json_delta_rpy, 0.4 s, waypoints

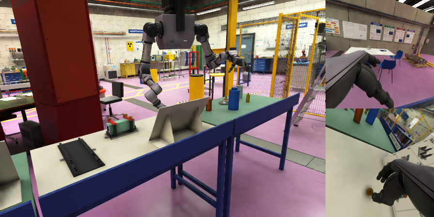R 274 -225 78, -1 0 -100, 29 96 0, 38, tips 15 20 124, 23 73 125, 5 74 125, -11 40 66, -27 38 59. L 459 262 427, 40 -63 -66, -92 -32 -24, 96, tips 15 12 123, 26 -105 124, 5 -106 125, -16 -106 122, -40 -102 103. Base. Camera 1551 -743 569, -89 35 -28, 38 93 -4

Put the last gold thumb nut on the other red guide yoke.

{"right": {"position": {"x": 2.0, "y": -2.1, "z": -61.0}, "rotation": {"roll": 0.0, "pitch": -0.3, "yaw": -10.5}, "thumb": {"thumb_x": 0.0, "thumb_y": -0.2, "thumb_z": 0.0}, "index": {"index_x": -0.3, "index_y": 0.0, "index_z": 0.0}, "ring": {"ring_x": -0.1, "ring_y": 0.0, "ring_z": -0.7}, "little": {"little_x": -0.3, "little_y": 0.0, "little_z": -0.5}}, "left": {"position": {"x": 0.2, "y": 0.2, "z": -0.1}, "thumb": {"thumb_x": -0.1, "thumb_y": -0.1, "thumb_z": 0.0}, "index": {"index_x": 0.0, "index_y": 0.1, "index_z": 0.0}, "middle": {"middle_x": 0.0, "middle_y": 0.1, "middle_z": 0.0}, "little": {"little_x": 0.0, "little_y": 0.1, "little_z": 0.0}}, "base": {"forward": 0.0, "left": -0.1, "turn_left": 0.0}}
